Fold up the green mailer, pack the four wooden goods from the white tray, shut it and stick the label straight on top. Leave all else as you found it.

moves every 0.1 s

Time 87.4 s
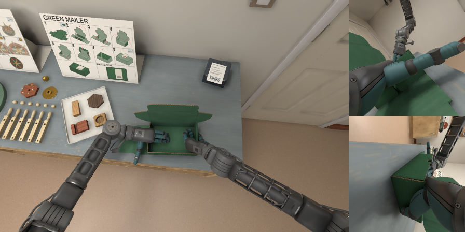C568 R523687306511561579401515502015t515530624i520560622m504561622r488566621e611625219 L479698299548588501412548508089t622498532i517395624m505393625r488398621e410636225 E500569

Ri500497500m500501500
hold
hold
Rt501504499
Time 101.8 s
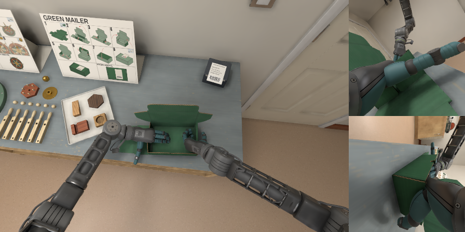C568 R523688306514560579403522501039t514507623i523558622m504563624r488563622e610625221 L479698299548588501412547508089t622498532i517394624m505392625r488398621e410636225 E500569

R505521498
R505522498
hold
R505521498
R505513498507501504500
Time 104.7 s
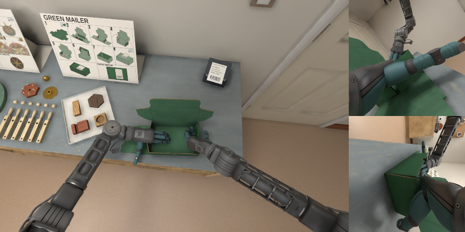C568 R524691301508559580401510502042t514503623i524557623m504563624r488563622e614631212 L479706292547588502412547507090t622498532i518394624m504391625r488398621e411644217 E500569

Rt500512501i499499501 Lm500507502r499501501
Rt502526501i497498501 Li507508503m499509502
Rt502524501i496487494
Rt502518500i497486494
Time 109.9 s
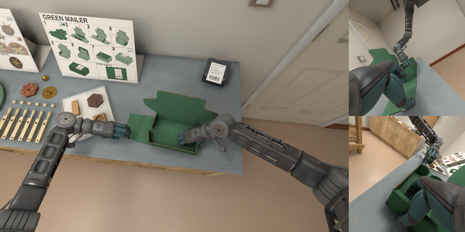C568 R519697289503600495400503501053t515509625i521578624m505576623r488580622e609623242 L441692294550587496413550501051t515486625i521420625m504420625r487419621e393635216 E500569

Rt500505500i500499501m499502502r500493500
Rt500509499i500497500m499500501
Rt500513499i499495500m500499501 L499500500
Rt500512499 L502499500501500501500
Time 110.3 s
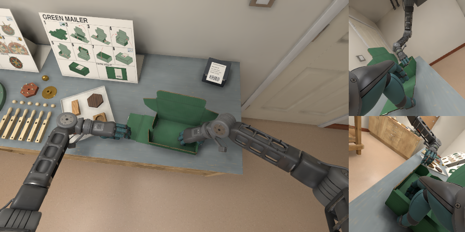C568 R519697290502600494400502502053t516509624i522577624m504576623r488574622e609623241 L441692294549587496413549501051t515486625i521420625m504420625r487419621e393635216 E500569

Rt500510500i499497501 L516490501501502503500
Rt499508500i499498501m500501502 L532480501501505505500e499499504
Rt499507500i499499501 L541473503502506506500e500499508
Rt499505500i499500501m499502502 L542473502502506506500
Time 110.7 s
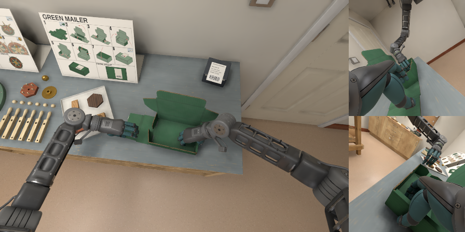C568 R519696290501600494400501502053t516508624i522577625m505575624r488574622e609623241 L452686295543590496410544507051t515486625i521420625m504420625r487419621e393635217 E500569

Rt499505500 L542473502501506506500
Rt499504500i499501501 L541475502501506506500
L536484502502505505500
Rt499504500 L529498501501504504500
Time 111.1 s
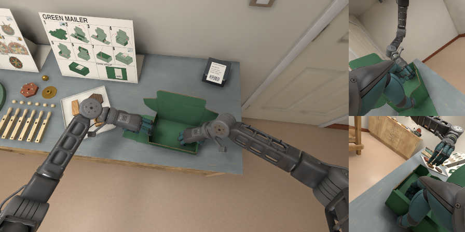C568 R519696290501600494400501502053t516508624i521577625m504575624r488574622e609623241 L469676296535594494408535515051t515486625i521420625m504420625r487419621e397635224 E500569

L517514500
Rt499504500i500502500 L506524500
L503528500
Ri500502501m500503502 L507524500
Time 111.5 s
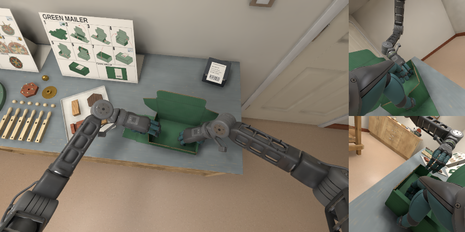C568 R519696290501600494400501502054t516507624i521576624m504575623r488574622e609623241 L474684296533594494407534517051t515486625i521420625m504420625r487419621e401637226 E500569

Rt499505500 L515515500
Rt500507500i499501501 L521505500
L522500498
Rt499506501 L519500496
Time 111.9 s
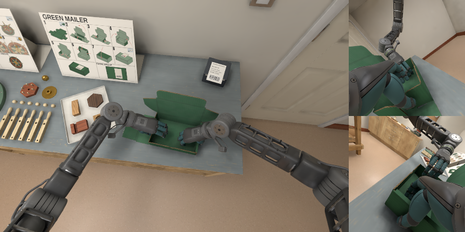C568 R519696290501600494400501502053t516508624i522577625m505575623r488574622e609623241 L482688296533594494408534517052t515487625i521420625m504420625r487419621e406639227 E500569

Rt499505501 L511500496
L502500499
Rt499506500 L487500502
Rt500510499i499498500m500501501 L476498504
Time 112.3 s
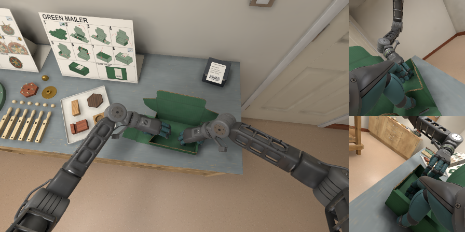C568 R519696290501600494400501502054t516508625i522577625m505576624r488574622e609623241 L483688296533594494407534517052t515487625i521420625m504420625r487419621e407640227 E500569

Rt500515499i499495500m500500501 L475488504
Rt500513499i499496500 L481477504
Rt499510500i499498501 L486467504
Rt499508500i499499501m499502502 L486466505500500499500
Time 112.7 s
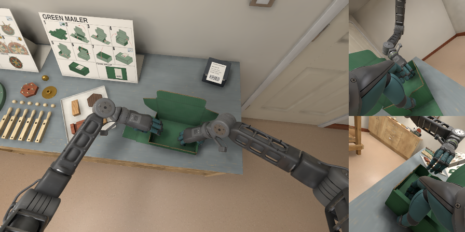C568 R519696290501600494400501502052t516509624i522577624m505575623r488574622e609623241 L475679298533594494407534517052t515487625i521420625m504420625r487419621e401637227 E500569

Rt499506500i499500501 L477483510499501497500
Rt499505500 L466505516499501495500
Rt499504500i500501501 L460517520499502493500
Rm500503502 L459520520499502493500
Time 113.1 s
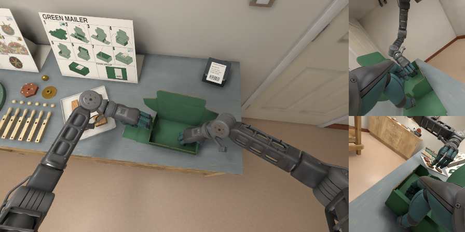C568 R519696290501600494400501502053t516508624i521577625m504575624r488574622e609623241 L463678303540592493410540518052t515487625i521420625m504420625r487419621e399635230 E500569

L459519521498501494500
Rt499504501 L460520520498501495500
Ri499502501 L467520517499501496500
Rt499504500 L475521512500501497500
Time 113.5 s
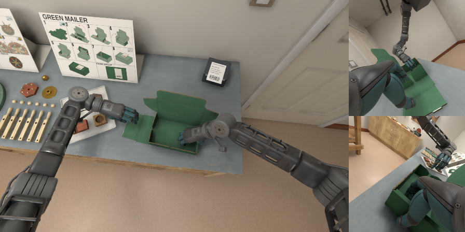C568 R519696290501600494400501502054t516507625i522577625m505575624r488574622e609623241 L448686311547587490415548519052t515487625i521420625m504420625r487419621e402631240 E500569

Rt499508500i499500501m499502502 L486521506
Rt500512499i499497500m499500501 L494518502500500500500
Rt500515499i499496500 L499511499
Rt500511499i499497500
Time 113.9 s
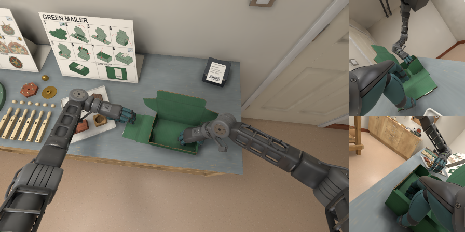C568 R519696290501600494400501502052t516509624i522577625m504575624r488574622e609623241 L445693313549587490416550519052t515487625i521420625m504420625r487419621e406630245 E500569

Rt499508500i499499500m500501501
Rt499507500m500502501
Rt499506500i499500501
Rt499505500i499501501
Rt499504500 L498500500
Rm499503502 L497500500
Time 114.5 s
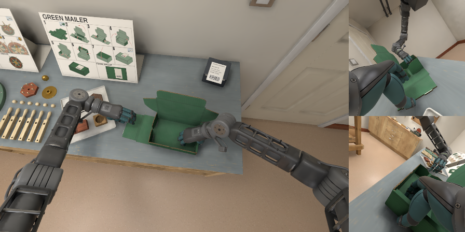C568 R519696290501600494400501502053t516508624i522577624m505575623r488574622e609623241 L445693313549587490415550519052t515487625i521420625m504420625r487419621e406630245 E500569

hold
hold
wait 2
L500501499
L500502499
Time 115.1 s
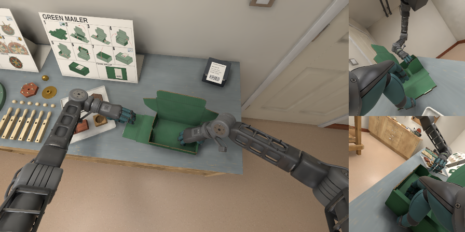C568 R519696290501600494400501502053t516508624i521577624m504575623r488574622e609623241 L444693313549587490415550519052t515487625i521420625m504420625r487419621e406630245 E500569

L500503499
L499503500
L499503500
L501503499
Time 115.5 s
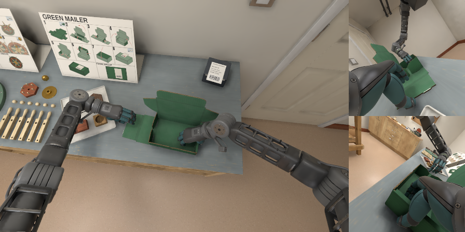C568 R519696290501600494400501502053t516508624i521577624m504575623r488574622e609623241 L444694313549587490415550519051t515486625i521420625m504420625r487419621e406630246 E500569

L506502498
L510502497
L511502496t499501500
L510502496t499502500
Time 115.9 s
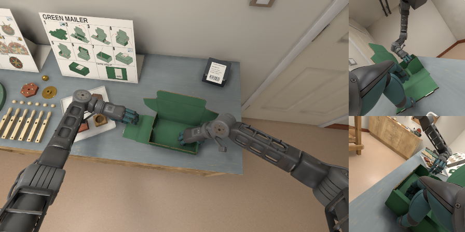C568 R519696290501600494400501502053t516507624i521577624m504575623r488574622e609623241 L448694313548587490415549519052t515487624i521420625m504420625r487419621e407631245 E500569

L509502496
L508503496
hold
L505504497t500496500
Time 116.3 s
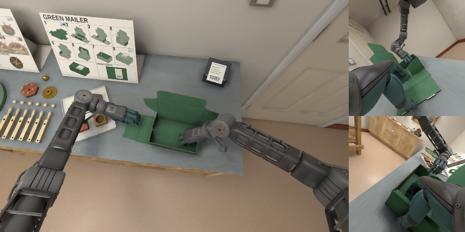C568 R519697290501600494400501502053t516507624i521576624m504575623r488574622e609623241 L449694312547588491415548519056t515491624i521420625m504420625r487419621e407632243 E500569

Lt500495500
Lt500494500
Lt499492500
Lt499491500
L504500497498500497500
L504492497498500495500t499490500
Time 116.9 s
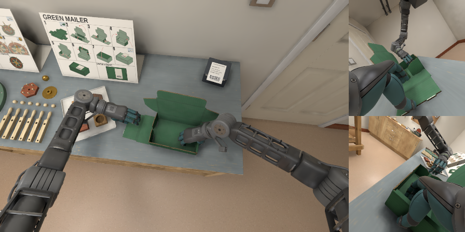C568 R519696290501600494400501502053t516507624i521576624m504575623r488574622e609623241 L450693312548587490415549518058t514493624i521420625m504420625r487419621e407632243 E500569

L506482497498500493500t500488499
Rm500503502 L509475497498500491500t501486499
L518473495498501492500t501484499
L529474492498501494500t502482499
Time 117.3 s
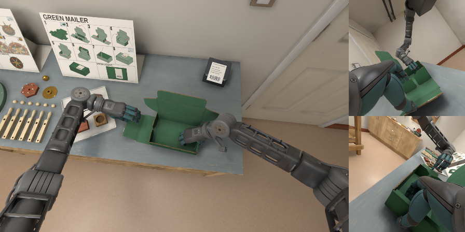C568 R519696290501600494400501502053t516507624i521576624m504574623r488574622e609623241 L453682311555583488419556517060t514495624i521420625m504420625r487419621e405632241 E500569

L524478493t502480499
L502484497t501478499
L479495503499500497500t501490499
L466506507t500506501
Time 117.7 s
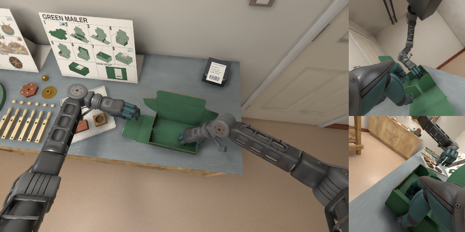C568 R518696290501600494400501502053t516507624i521577625m504575623r488574622e609623241 L451677312557581487421558517040t516475623i521420625m504420625r487419621e404633239 E500569

L471520506t499511501
L479527504
L487529502
L495531500t500502500
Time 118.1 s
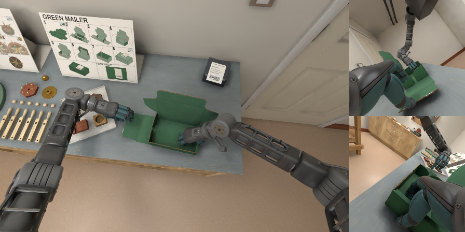C568 R519696290501600494400501502053t516508624i521577625m504575623r488574622e609623241 L444688313558581487421559517051t515486624i521420625m504420625r487419621e406629246 E500569

L499524500
L500512500
hold
hold
hold
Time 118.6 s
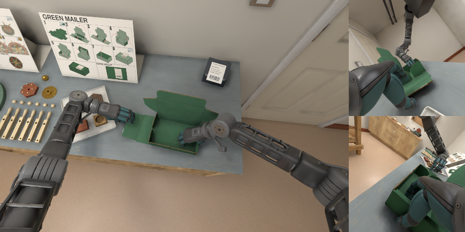C568 R519696290501600494400501502053t516508624i521577625m504575623r488574622e609623241 L444693313558581487421559517051t515486624i521420625m504420625r487419621e409628250 E500569

L510500497
L522499494
L529493492501500502500
L529483493501500503500e492512477
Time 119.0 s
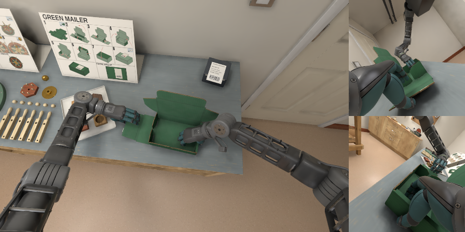C568 R519696290501600494400501502053t516507624i521577625m504575623r488574622e609623241 L452692311556582487420558517052t515487624i521420625m504420625r487419621e410632245 E500569

L526472494501500504500
L524465494501500504500
L527465493501500504500
L531469492501500504500
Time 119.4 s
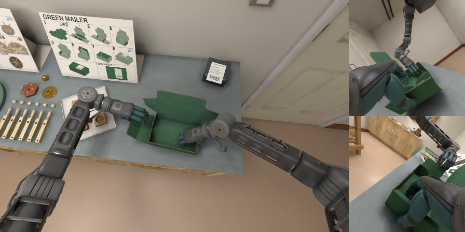C568 R519696290501600494400501502053t516507624i521576624m504575623r488574622e609623241 L463679309551585489417552518054t515488624i521420625m504420625r487419621e405635237 E500569

L536475491501500504500
L538482490501500504500
L541489490501500504500t501497500
L540494491501500505500
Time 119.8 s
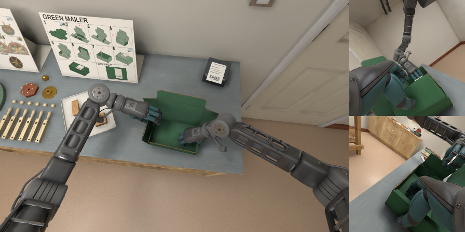C568 R519696290501600494400501502053t516507624i521576624m504575623r488574622e609623241 L478671306545589490413546519053t515488624i521420625m504420625r487419621e407637235 E500569

L526498494t501496500
hold
L499501499
L496498500
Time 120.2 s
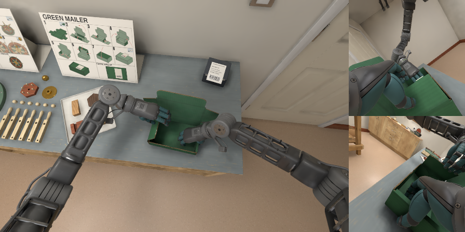C568 R519696290501600494400501502053t516507624i521577625m504575623r488574622e609623241 L485670304543590490412544519051t516486624i521420625m504420625r487419621e410637235 E500569

L484484503
L469471506t500498500
L456474507501500501500
L450487507500500503500t499499500
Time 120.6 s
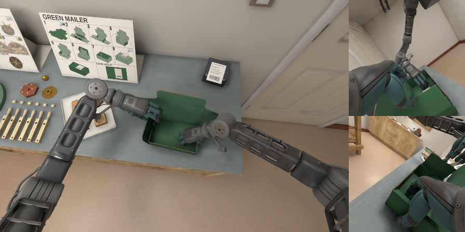C568 R519696290501600494400501502053t516508624i521577625m504575623r488574622e609623241 L474662306542590491412543520050t516485624i521420625m504420625r487419621e404634236 E500569

L447500506500500504500t499501500
L446508506501500504500t500502500
L445513504501500504500t500502500
L446514504501500504500
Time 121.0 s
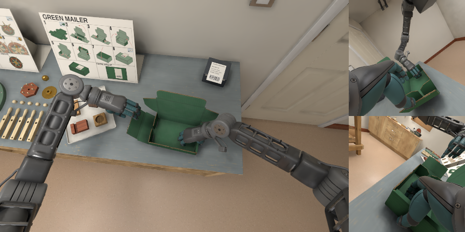C568 R519696290501600494400501502053t516508624i521577625m504575623r488574622e609623241 L452664309538592492410538520051t515486624i521420625m504420625r487419621e395630234 E500569

L449518505501500506500
L455525505501500509500
L466537505502500513500
L477542503503500515500
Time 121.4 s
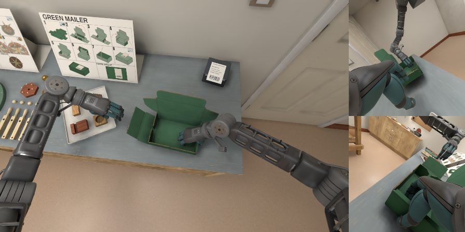C568 R519696290501600494400501502053t516507624i521576625m504575623r488574622e609623241 L433675311526596494406527520051t515486624i521420625m504420625r487419621e391627235 E500569

L488530502503500511500
hold
L498501500
hold
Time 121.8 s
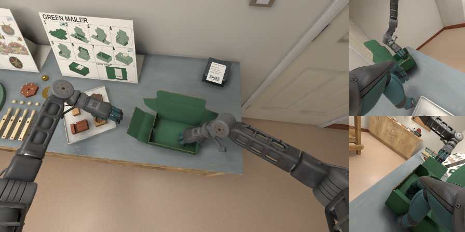C568 R519696290501600494400501502053t516508624i521577625m504575623r488574622e609623241 L430682312517598497404517521051t515486624i521420625m504420625r487419621e391627235 E500569

L501502499500500501500
L510512500500500504500
L520521500501501506500
L529519497501501503500
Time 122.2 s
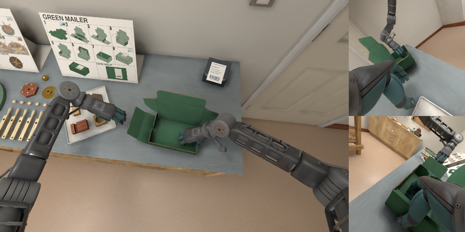C568 R519696290501600494400501502053t516507624i521577625m504575623r488574622e609623241 L434687312512599497403513522051t515486624i521420625m504420625r487419621e393628236 E500569

L532510494500500498500
L533504492498500494500
L534501492498500492500e510507498
L535501491498500491500
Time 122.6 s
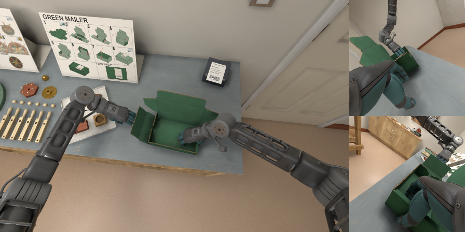C568 R519696290501600494400501502053t516507624i521577625m504575623r488574622e609623241 L448689309519598495404519522051t515486624i521420625m504420625r487419621e398632235 E500569

L534500491498500491500
L532498492498500491500
L526495494498500491500
L516497496
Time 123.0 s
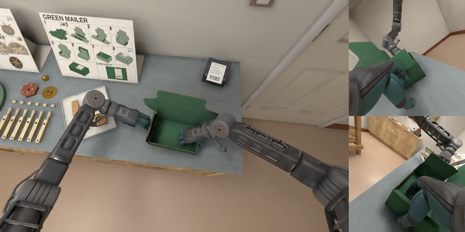C568 R519697290501600494400501502053t516507624i521577625m504575623r488574622e609623241 L462688306531595493408532521051t515486624i521420625m504421625r487419621e403635234 E500569

L505499498
L500500499m500497501
hold
L500498499500500498500
L504487500498500492500m499496500
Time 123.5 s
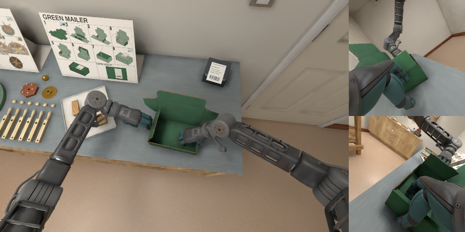C568 R519697290501600494400501502053t516507624i521577625m504575623r488574622e609623241 L463688305534594492408534521050t515486624i521420625m504422625r487419621e404636234 E500569

L509477501497500486500m499495500
L517478501497500484500
L524488498497500487500
L529500497501499495500m500498500
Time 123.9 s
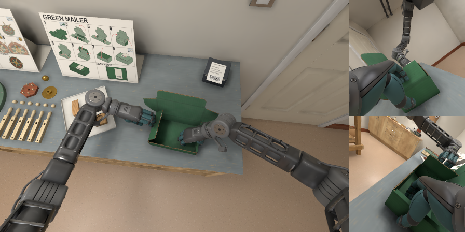C568 R519697290501600494400501502053t516507624i521576624m504575623r488574622e609623241 L471680306551585489417553519051t515486624i521421625m503419625r487419621e408637234 E500569

L527509498507496503500i500498500
L520513499513494506500m501499500
L512512499516492506500m501502500
L506509501518492507500i500499500
